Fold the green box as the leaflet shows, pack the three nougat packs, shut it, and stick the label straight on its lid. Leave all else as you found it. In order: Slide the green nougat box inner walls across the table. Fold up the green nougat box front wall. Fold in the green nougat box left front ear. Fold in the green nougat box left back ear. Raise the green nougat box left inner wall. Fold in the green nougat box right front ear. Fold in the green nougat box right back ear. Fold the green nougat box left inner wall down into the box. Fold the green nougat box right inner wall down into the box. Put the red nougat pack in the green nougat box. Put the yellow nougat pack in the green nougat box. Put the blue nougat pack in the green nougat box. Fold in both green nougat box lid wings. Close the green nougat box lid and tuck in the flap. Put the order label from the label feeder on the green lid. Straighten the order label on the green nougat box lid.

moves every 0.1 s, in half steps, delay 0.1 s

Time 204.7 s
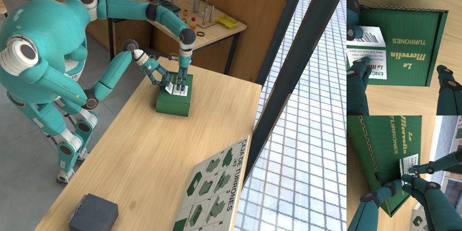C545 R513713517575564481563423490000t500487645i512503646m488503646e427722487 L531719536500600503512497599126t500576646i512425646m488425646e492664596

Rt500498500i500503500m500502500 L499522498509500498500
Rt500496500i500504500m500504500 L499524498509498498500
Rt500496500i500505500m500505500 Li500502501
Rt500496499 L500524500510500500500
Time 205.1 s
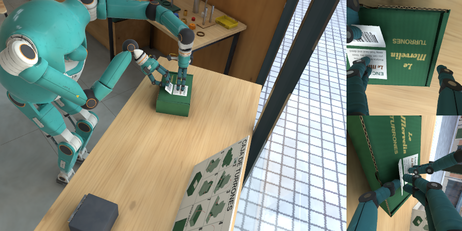C545 R513713517575564481563423490005t500484645i512505646m488505646e427722487 L531719536502600502511498599126t500576646i512425646m488425646e492664597

Rm500503500
hold
Lm500503502
Li500503502
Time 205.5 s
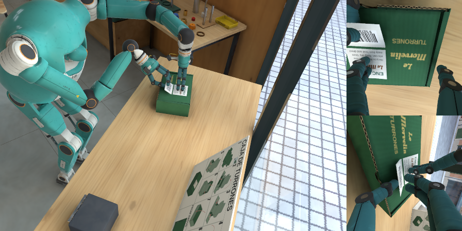C545 R513713517575564481563423490012t500480645i512508646m488509646e427722487 L531719536502600501512498599126t500576646i512425646m488425647e491664598

hold
Rt500501500
Lm500503501
R497500500500500503500
R494500499499500506500t500501500 Li500503501
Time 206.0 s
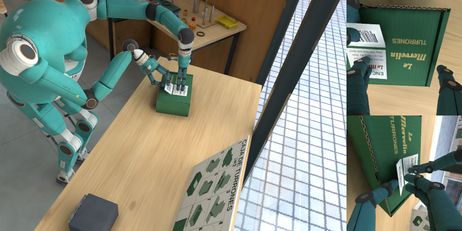C545 R513713517574564481563423490011t500480645i512508646m488509646e427722487 L531719536502600501512498599126t500576646i512425647m488426647e491664598

R493498501501500507500 Lm500503501
R492498499501500507500t500502500i500505500m500504500
R493498498t500503501i500506501m500505501
R494500499501500504500m500505501 Li500504501
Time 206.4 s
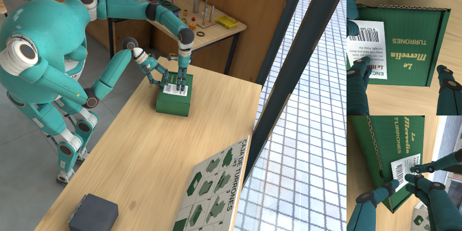C545 R511713517572567481567426490012t500482645i512510646m488511646e427722488 L531719536502600501512498599126t500576646i512425646m488426647e491664598

R494500499501500507500t500502500
R494500499501500507500i500502500
R493500501501500507500 Li500504502m500503501
R493500501m500501500
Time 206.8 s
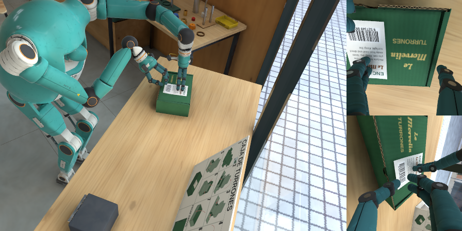C545 R509712517569570482570429490013t500484645i512514646m488514646e427721489 L531719536502600501512498599126t500576646i512426646m488426647e491664598

hold
R502502499501500502500
hold
Lm500504502
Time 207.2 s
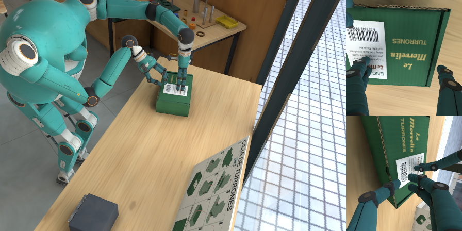C545 R508712517568571482571430490014t500484645i512515646m488515646e427721490 L531719536502600501512498599126t500576646i512425646m488426646e491664598

hold
hold
R503502497 Li500505502
R505502496
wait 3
R489480468498502494500t500492500i500508500m500508500e487512500 L500506500
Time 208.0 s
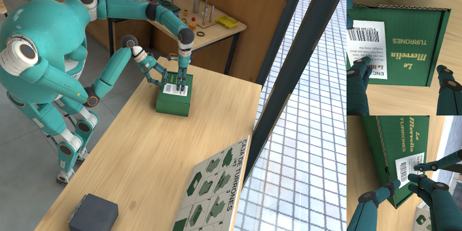C545 R508712517568572482571430489014t500484645i512515646m488515646e428721490 L531719536502600501512498599126t500576646i512426646m488426647e491664598

R476458435496504485500e483520485 L500490500513498503500m500504501
R480452418495506481500 L497474500
R494456413494508479500e488518463 L493466501i500502501
R505460411494508477500e482518471 L476474502i500498499m500498499
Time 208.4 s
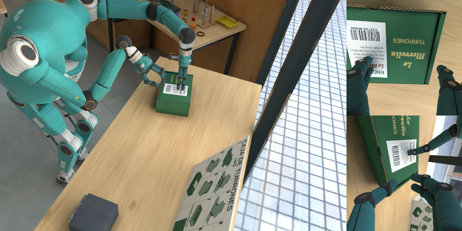C545 R505705505573565479564424489028t500477645i512522646m488522646e425724486 L531717536501600505511495599126t500576646i512429648m488429648e492663596

R511464412494508477500e483518463 L458490505i500497499m500496499
R520470410493506475500e487516449 L451498506i500497499
R527478409493508475500e485516440 L451502506i500498499
R533486410492508473500e485512427 L460508504
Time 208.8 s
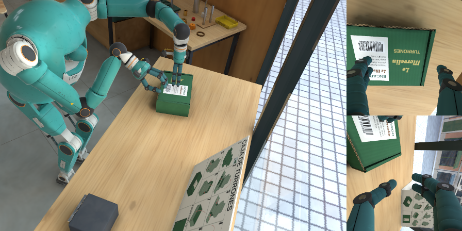C545 R507696486582550472549414490030t500476645i512523646m488523647e422728478 L524713537502600507511493599126t500575646i512427647m488426647e491661600

R537486412493508472500e480510424 L471516503
R537490409493508472500e477510434 L483524501
R538488410493506472500e475508443 L496524501
R538492410493506472500 L500524500
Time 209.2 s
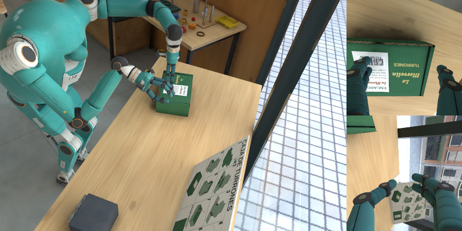C545 R515692466588531465531405493030t500476645i512523646m488523647e419729463 L517716537502600507511493599126t500575646i512426647m488426647e491662603

R536490417494506474500 L500522500
R521494447495504484500 L500522500
R508500481498502494500 L498526501
L500526500
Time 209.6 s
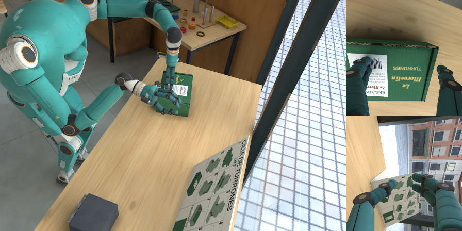C545 R522690450591514460514401496030t500476645i512523646m488523646e415730454 L517719537502600505511494599126t500576646i512426646m488426647e490664604

hold
L499522498
Li500501501m500502501
hold
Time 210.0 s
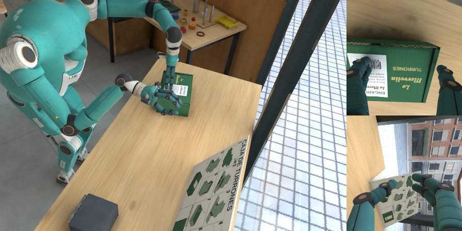C545 R522690450591514460513401496030t500476645i512523646m488523647e415730454 L517720538502600502511497599126t500576646i512426646m488425646e490664605

hold
R502500499t500491500i500509500m500509500 L499500498
Rt500483500i500517500m500517500 L499480498m500502501
Rt500476500i500524500m500524500 L499462498
Rt500473500i500527500m500527500 L499448506m500501500e500466497
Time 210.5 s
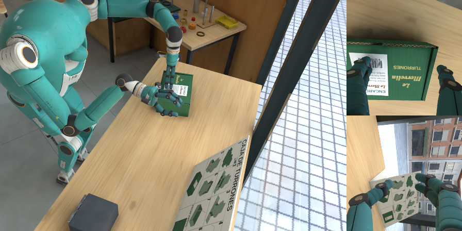C545 R522690450591514460514401496051t500465645i512533647m488533647e415730454 L517717537501600505511495599126t500576646i512426647m488426647e490664604

Rt500472500i500528500m500528500 L501448527503500497500m500499500
Rt500472500i500528500m500528500 L504452550499500496500
Rt500482500 L508460573498500494500
Rt500492500i500511499m500511499 L509468588497500493500
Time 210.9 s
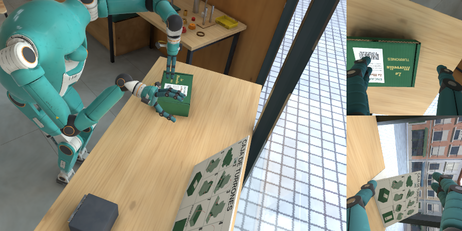C545 R522690450591514460513401496120t500431646i512568647m488568647e415730454 L518706545504600506511494599126t500576646i512426647m488426647e489657608

Rt500495499 L507470592498500491500
Rt500498500 L507470592498500491500
L509470591497500493500
L509472591497500493500
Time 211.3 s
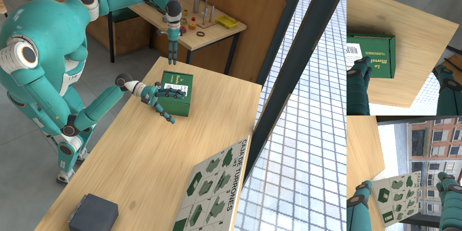C545 R522690450591514460513401496126t500424646i512574647m488574647e415730454 L520699564510599503511496599126t500576646i512426647m488426647e481653625

L507472592497502493500e441470568
L506474585497502493500e442470559
L504482553499500496500e464482534
hold
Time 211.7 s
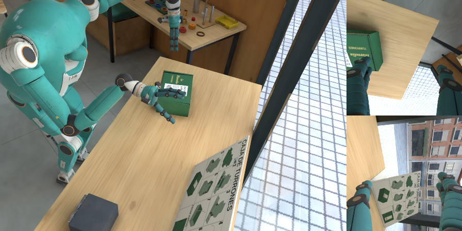C545 R522690450591514460513401496126t500425646i512574647m488574647e415730454 L521694583515599500511498599126t500576646i512426647m488426647e469647640

hold
hold
hold
hold
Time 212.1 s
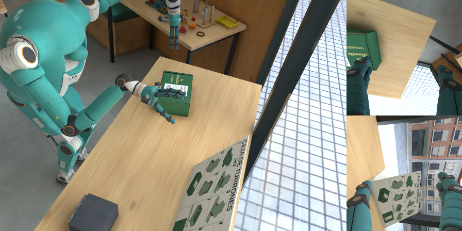C545 R522690450591514460514401496126t500425646i512574647m488574647e415730454 L521693583515599501511497599126t500576646i512426647m488426647e468646641

R498500501
hold
hold
hold
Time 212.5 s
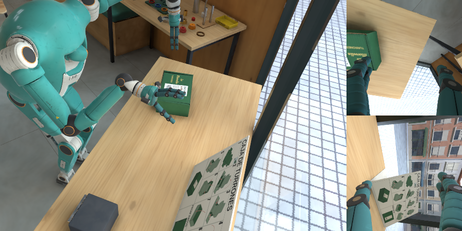C545 R521690450591514460514401496126t500425646i512574647m488574647e415730454 L521693583515599501511497599126t500576646i512426647m488426647e468646641

hold
hold
